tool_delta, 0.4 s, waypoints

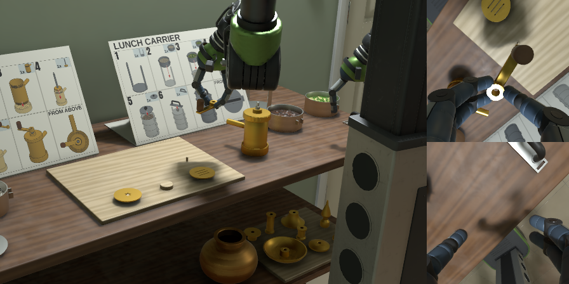R 415 595 1635, 0 100 -1, 99 0 -13, 79, tips 0 -49 146, 12 48 147, -12 48 146. L 18 534 1494, -1 100 0, -96 -1 27, 11, tips 0 14 144, 12 -14 146, -12 -14 146. Base. Camera 700, 1 40 92, 100 -4 0

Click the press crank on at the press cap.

R500500500500500500501t500500500i500500500m500500501 L410425486501500500489t500483493i500515493m500512495 B500500500
